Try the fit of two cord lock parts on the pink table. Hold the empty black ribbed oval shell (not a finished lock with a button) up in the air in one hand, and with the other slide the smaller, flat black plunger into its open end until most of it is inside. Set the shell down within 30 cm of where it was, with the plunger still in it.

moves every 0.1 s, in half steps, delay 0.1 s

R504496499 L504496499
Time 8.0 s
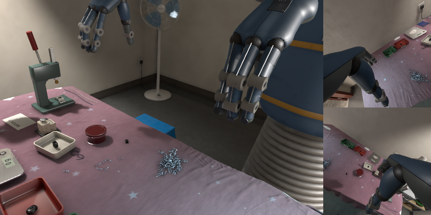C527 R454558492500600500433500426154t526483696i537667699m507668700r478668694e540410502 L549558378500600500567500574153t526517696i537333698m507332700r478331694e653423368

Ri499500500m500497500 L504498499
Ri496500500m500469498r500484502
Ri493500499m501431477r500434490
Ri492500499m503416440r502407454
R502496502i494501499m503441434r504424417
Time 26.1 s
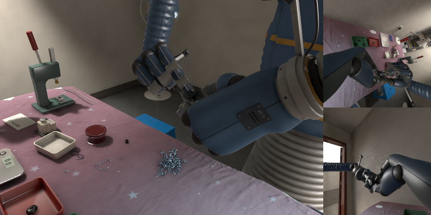C527 R517560379550531419458427446002t525556697i529595700m511572601r481568590e521467455 L521561372485532593573440532000t526442697i531412700m511431605r481434593e666504323

Lt503480493m500498497r500498498
L504494501
hold
hold
hold
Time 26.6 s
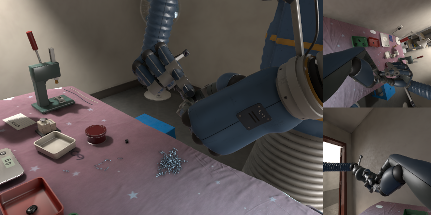C527 R517560379550531419458427446002t526556697i529595700m511572601r481568590e521467455 L521561372485532593573440532000t526441697i531411700m511429602r481432591e666504323

Rt501505499i501494498 L504496499
R502498500t500502500i500498500
Rt500499500i500501500
Rt500498500i500502500
Rt500497500i500503500
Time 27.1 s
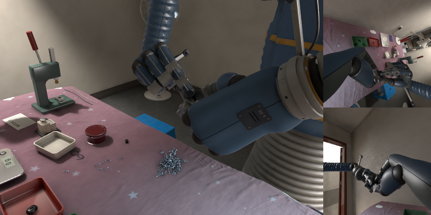C527 R517560379550531419458427446004t526554698i529596700m511572601r481568590e521467455 L521561372485532593573440532000t526441697i530411700m511429602r481432591e666504323

Rt500496500i499504500
Rt501494500i499506500m500498508r500498507
Rm500499506r500496510
Rm500499512r500496511
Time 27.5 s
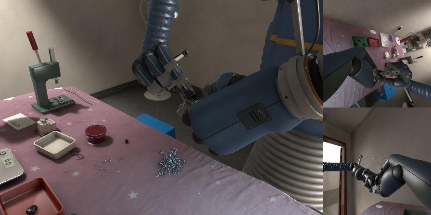C527 R517560379550531419458427446010t526550698i529601700m511571603r481568592e521467455 L521561372485532593573440532000t526441697i531411700m511429602r481432591e666504323

Rm500500507r500499509
R503494504t500499500m500501506
R494490515m500500504r500501503e480504524
R484484529m500500504r500500502e464494550
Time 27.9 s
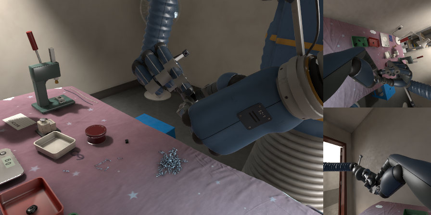C527 R517560379550531419458427446014t526547698i529604700m511570614r481565605e521467455 L521561372485532593573440532000t526441697i531411700m511429602r481432591e666504323

R475474545504504499500m499500503e453472583
R471466555510508498500m499500503e463450585 Le487506506
R468458562518516499500e488424573
R469454562524520498500
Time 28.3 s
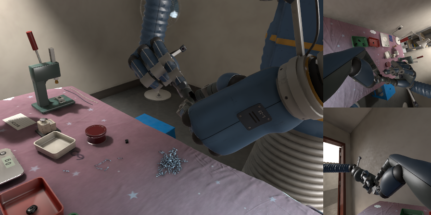C527 R513557385548533419456428446014t526547698i529604700m510570618r482565607e515462466 L521561372485532593573440532000t526441697i531411700m511429602r481432591e666504323

R472456555526522498500
R477462546524518498500
R483472533518514499500
R489480520512508498500
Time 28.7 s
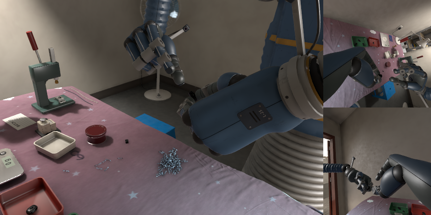C527 R507551395538544419448438442014t526547698i529604700m510570619r482565607e520443475 L521561372485532593574440532000t526441697i531411700m511429602r481432591e666504323

hold
hold
hold
R504496501
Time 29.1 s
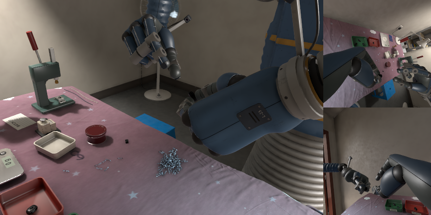C527 R506550397536547419446440441014t526547698i529604700m510570619r482565607e521441476 L521561372485532593573440532000t526441697i531411700m511429602r481432591e666504323

Lt504480494m500499499r500499499
hold
Rt500498501i499503501
Rt500485503i498518503
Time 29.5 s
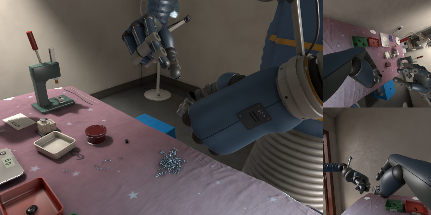C527 R506550397536547419446440441014t526547698i529604700m510570619r482565607e521441476 L521561372485532593574440532000t527441697i531411700m511428601r481431590e666504323

Rt501467503i498535502
Rt501449500i499550498
Rt500453496i500539496
Rt500470495i500525495
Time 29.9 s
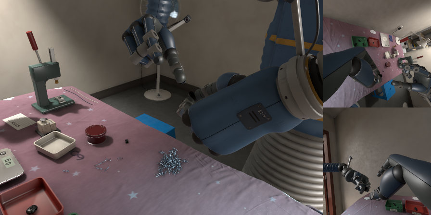C527 R506550397536547419446440441068t527513702i526642703m510570620r482565607e521441476 L521561372485532593573440532000t527441698i531411700m511428601r481431590e666504323

hold
hold
hold
R497508509508506501500t500510502i500492502
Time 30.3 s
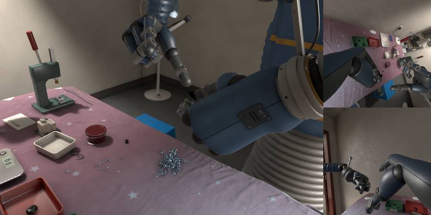C527 R506550397536547419446440441109t527483697i527666698m510570620r482565607e521441476 L521561372485532593573440532000t527441698i531411700m511428601r481431590e666504323

R491522520516514499500t500518502i500488502
R485536531524522498500i500487501
R482546537530526497500t500510499
R478552542534528497500t500509499
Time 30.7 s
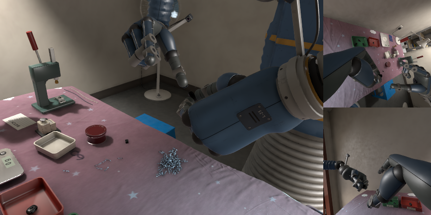C527 R503554400530553421441446441083t527500699i527649702m510570620r482565607e523438475 L521561372485532593574440532000t527441698i531411700m511428601r481431590e666504323

R476554542536530496500t500511500i500494499
R475554543536530496500t499513500i499490500
R476554542536530496500t500512500i500489500
R476554540536530498500t500510500i500489500e549486450
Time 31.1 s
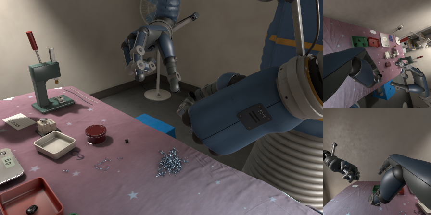C527 R499563406521565427430458442069t527512698i526643700m510570620r482565607e527435473 L521561372485532593574440532000t527441698i531411700m511428601r481431590e666504323

R474554541538532498500t500509500i500490500e555488442
R474554541538532498500t500509497i500489500e557492438
R474554541538532498500t500508492i500489495e557496438
R476556540538530498500t502508486i502488488e558502436
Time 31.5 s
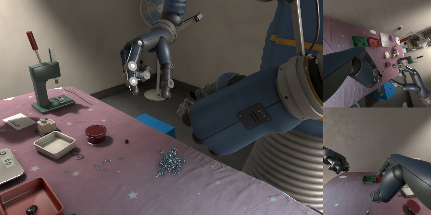C527 R493575415510580440418472449046t527527696i526627700m510570620r482565607e537432464 L521561372485532594574440532000t527441698i531411700m511428601r481431590e666504323

R474556539538530498500i503488480e562508431
R474556537538530498500t500499500i503489485e563516427
R474556537536532498500t500502498i502490492e564522423
R474556537536532498500t501513490i501490498e566530420
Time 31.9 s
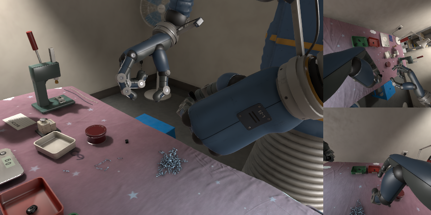C527 R488585422504590456410484459033t528532688i530610680m510570620r482565607e545432454 L521561372485532593573440532000t527441698i531411700m511428601r481431590e666504323

R474556537538532498500t501511488i501494499e568538418
R471556535538532498500t501508494i501494500e568544418
R471558535538530498500t501504498e555548426
R469560535538530500500t500504500e546554432
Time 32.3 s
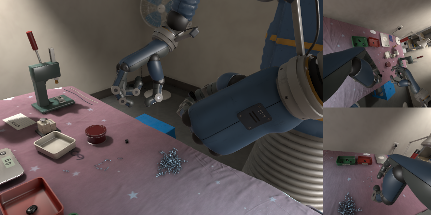C527 R484595429501596472404493472017t529544676i532603679m510570620r482565607e552436446 L521561372485532593573440532000t527441698i531411700m511428601r481431590e666504323

R470564539536530498500t500505500e541568428
R469572544532528499500t500504500e531588426
R467580546528522499500e515604431
R467582546519514503500
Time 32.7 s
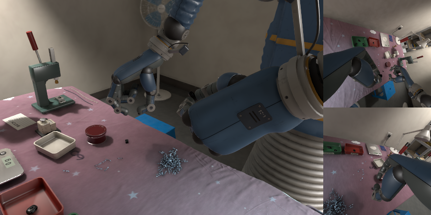C527 R477607437501600494401501490010t529550676i532600679m510570620r482565607e557447435 L521561372485532593573440532000t527441698i531411700m511428601r481431590e666504323

R469578544
R476564536505502503500
R480548530
R489530518
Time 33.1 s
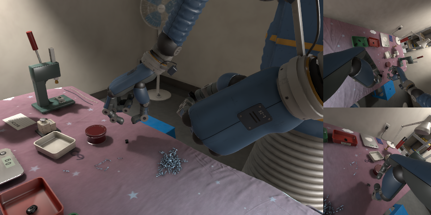C527 R473619444501600500400501494009t529550676i532600679m510570620r482565607e553457432 L521561372485532593573440533000t527441698i531411700m511428601r481431590e666504323

R494516511
hold
hold
hold
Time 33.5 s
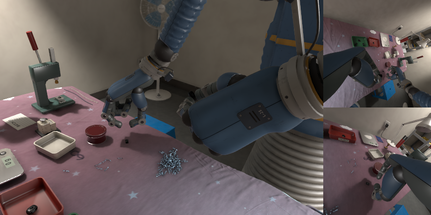C527 R471624446501600500400501494009t529550676i532600679m510570620r482565607e550462432 L521561372485532593573440533000t527441698i531411700m511428601r481431590e666504323

R503504493
R504514485500498502500
R506526475500496502500
R508532472500494502500
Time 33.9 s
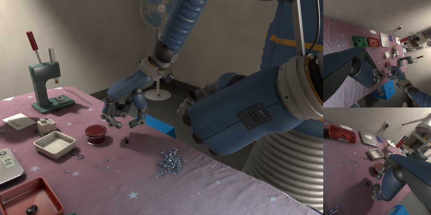C527 R471625445500600500400500494009t529550676i532600679m510570620r482565607e551465430 L521561372485532593573440532000t527441698i531411700m511428601r481431590e666504323

R506532475
R505530483
R505528493
R504524497
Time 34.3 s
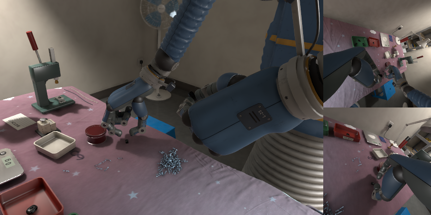C527 R472631441500600501400500491009t529550676i532600679m510570620r482565607e552470428 L521561372485532593573440532000t527441698i531411700m511428601r481431590e666504323

R502520500
R500514500
R502510502
R502506502
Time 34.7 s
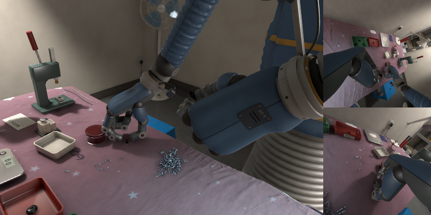C527 R472635441500600500400500491009t529550676i532600679m510570620r482565607e551474427 L521561372485532593573440532000t527441698i531411700m511428601r481431590e666504323

hold
R502500500
hold
hold
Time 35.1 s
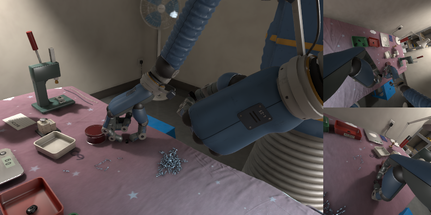C527 R472636441499600500400499491009t529550676i532600679m510570620r482565607e552475427 L521561372485532593574440532000t527441698i531411700m511428601r481431590e666504323

Rt500503500i500495500
hold
Rt500503500i500495500
Rt500503500i501495500
Rt500503500i501495500
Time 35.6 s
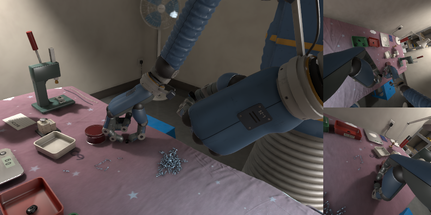C527 R471636441499600500400499491004t529553676i532595678m510570619r482565607e551475427 L521561372485532593574440532000t527441698i531411700m511428601r481431590e666504323

Rt500504500i500495500
Rt500504500i500496501
Rt500504500i500496501
Rt500504500i501495500
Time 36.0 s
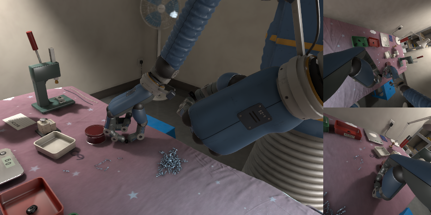C527 R471636441499600500400499491000t529558676i533590679m510570619r482565607e551474427 L521561372485532593574440532000t527441698i531411700m511428601r481431590e666504323

Rt500500499i500499499
Rt500502498i500498498m500500497r500500497
Rm501499495r500500495
Rt501503499i501497499m501499495r500500495
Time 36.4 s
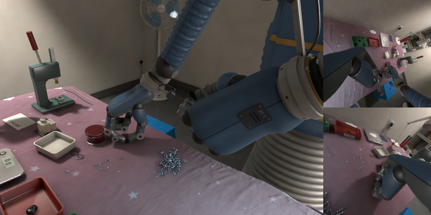C527 R472636441500600500400500491000t529558676i533589678m510570618r482565605e551475427 L521561372485532593573440532000t527441698i531411700m511428601r481431590e666504323

Rm500500495r500500495
Rm500500495r500500495
Ri500497499m500500495r500501495 Lt504480493i503520493
Rm500500495r500501496
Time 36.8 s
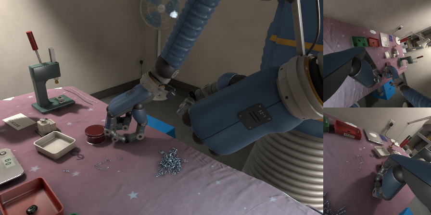C527 R472636441500600500400500491000t530558676i534588678m511570612r482565599e551475427 L521561372485532593574440532000t527441698i531411700m511428601r481431590e666504323

Rm500500495r500501496
R502498502
R502492502m500502497r500502498
R502486502
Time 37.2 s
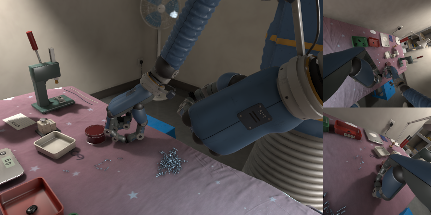C527 R472636441500600500400500491000t530558676i533588678m511570605r481566593e551474427 L521561372485532593574440532000t528441697i530411700m511428601r481431590e666504323

R502478502
R504464499
R507434495
R514402486500498500500e532422509
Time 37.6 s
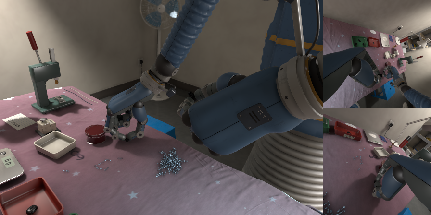C527 R472632441499600500400499491000t530558676i533588678m511572604r481568593e553470427 L521561372485532593574440532000t528441697i530411700m511428601r481431590e666504323

R519376477501498504500e547398515
R526364472501496508500e558390519
R537364464501492518500e582402509
R546370456500488526500e605424497
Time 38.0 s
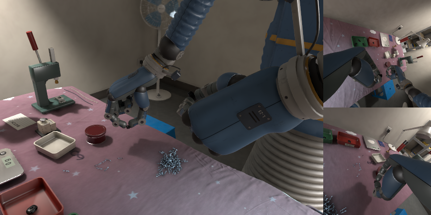C527 R474613437496600500401496490000t530558676i533588678m511572604r481568593e563452429 L521561372485532594574440532000t528441697i530411700m511428601r481431590e666504323

R551384449500484536500e601440496
R552396449500484540500e576446506
R553404451501482544500e547448517
R549406454501482544500e528452524
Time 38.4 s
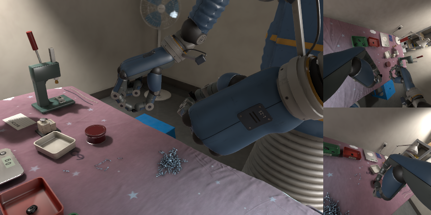C527 R481594429475597499405475482000t530558676i533588678m511572604r481568593e580442429 L521561371485532594574440532000t528441697i530411700m511428601r481431590e666504323

R550408455501482544500e516458524
R549410454499482543500e504466522
R549410454499482543500e489472522
R549410454499482543500e473478521
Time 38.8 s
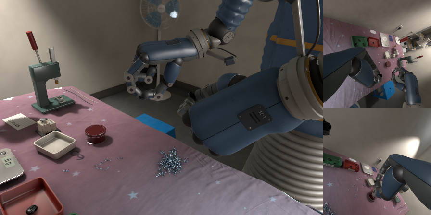C527 R487580422453588497415454474000t530558676i533588678m511572604r481568593e584437431 L521561372485532594574440532000t528441697i530411700m511428601r481431590e666504323

R547412454499482545500e458486519
R547412454499482545500e444494519
R547412452499480545500e436502517
R547414452499480545500e429510514
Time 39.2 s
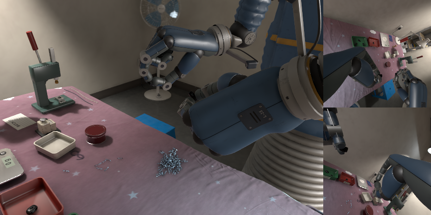C527 R494563413430571492435432465000t530558676i533588678m511572604r481568593e580433435 L521561371485532594574440532000t528441697i530411700m511428601r481431590e666504323

R548426446499482541500e432520505
R551444439498484535500e437532498
R549472437498490525500e444540493
R543494440e463540486
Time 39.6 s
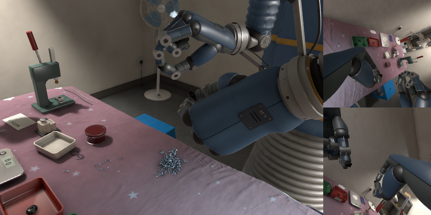C527 R501552405418556486453421460000t530558676i533588678m511572604r481568593e573434436 L521561371485532593574440532000t528441697i530411700m511428601r481431590e666504323

R534510450
R526512461
R519510477
R510504488
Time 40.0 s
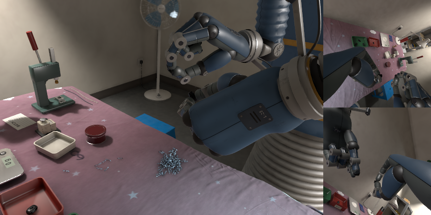C527 R507552395415551484459419459000t530558676i533588678m511572604r481568593e570440434 L521561371485532593574440532000t528441697i530411700m511428601r481431590e666504323

hold
R502498500
Li503522492
R500496502498498500500
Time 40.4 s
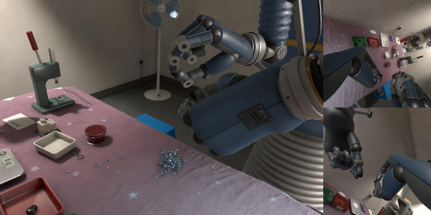C527 R508552393415551484459418459000t530558676i533588678m511572604r481568593e570440433 L521561371485532593574440532000t528441697i530411700m511428601r481431590e666504323

hold
hold
R501498504500500500500
hold
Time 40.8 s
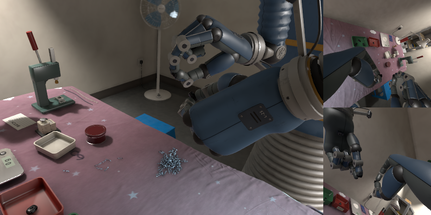C527 R508552393416551483459418459000t530558676i533588678m511572604r481568593e570440433 L521561371485532593574440532000t528441697i530411700m511428601r481431590e666504323

hold
Lt502481494
hold
hold
R499498504
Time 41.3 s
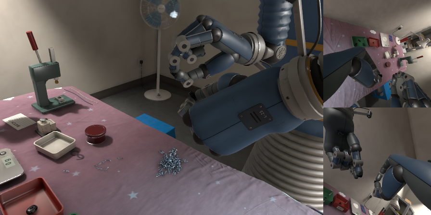C527 R508552393416551483459418459000t530558676i533588678m511572604r481568593e570440433 L521561371485532593574440532000t527441697i530411700m511428601r481431590e666504323

hold
hold
hold
hold
R512502488
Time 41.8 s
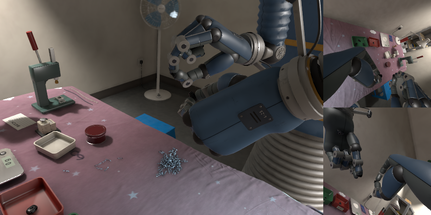C527 R507552394416551483459418459000t530558676i533588678m511572604r481568593e570441433 L521561371485532593574440532000t527441697i530411700m511428601r481431590e666504323

R522510474e483522493
R532514460e468530493
R532516458e470534491
R528514463500500498500
